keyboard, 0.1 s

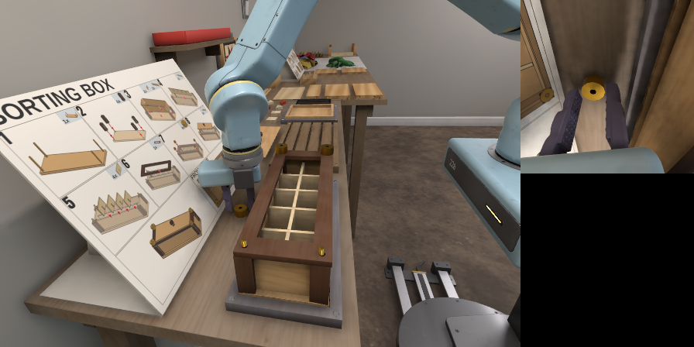R -43 290 448, 0 100 6, 100 0 4, 29. Base. Camera 297, -3 46 89, 100 7 0

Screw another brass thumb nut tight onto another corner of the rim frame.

> f4
